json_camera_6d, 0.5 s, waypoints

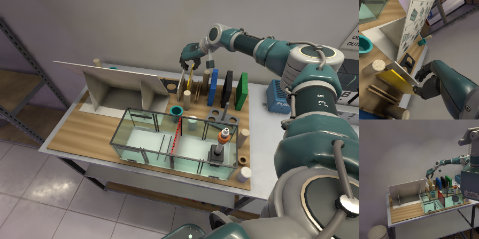R 49 -238 810, 6 29 96, -98 -17 11, 17, tips 15 31 125, 23 63 126, 7 63 126, -10 40 66, -21 39 60. Base. Head -28 54. Camera 703, 0 -58 -82
{"arm": {"position": [0.049, -0.238, 0.810], "rotation": [-0.196, 0.943, -0.270, -0.979, -0.171, 0.112], "gripper": 0.017, "thumb": [0.015, 0.031, 0.125], "index": [0.023, 0.063, 0.126], "middle": [0.007, 0.063, 0.126], "ring": [-0.010, 0.040, 0.066], "little": [-0.021, 0.039, 0.060]}, "base": [0.000, 0.000, 0.000], "head": [-0.490, 0.949]}

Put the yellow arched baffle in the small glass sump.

{"arm": {"position": [0.052, -0.199, 0.866], "rotation": [-0.190, 0.948, -0.254, -0.979, -0.166, 0.114], "gripper": 0.017, "thumb": [0.015, 0.031, 0.125], "index": [0.023, 0.063, 0.126], "middle": [0.007, 0.063, 0.126], "ring": [-0.010, 0.040, 0.065], "little": [-0.021, 0.039, 0.059]}, "base": [0.000, 0.000, 0.000], "head": [-0.491, 0.949]}
